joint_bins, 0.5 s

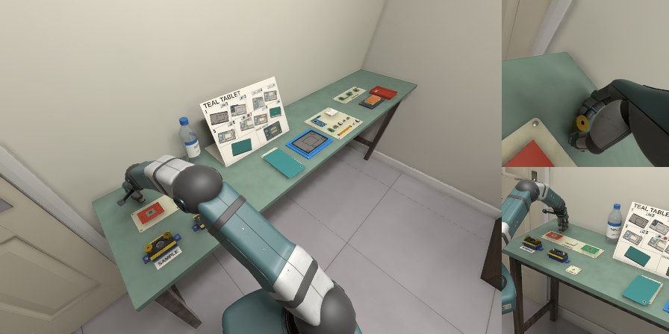R joints -41 56 67 19 0, 611 491 15, 1 1 -100, 76 65 2, 34, tips 15 22 124, 23 71 126, 6 72 126. Torso joints 612. Base. Camera 20 154 693, 69 -17 -70, -23 -97 0

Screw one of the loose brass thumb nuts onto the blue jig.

128 128 128 128 128 58 128 134 128 128 122 127 128 122 128 128 128 128 128
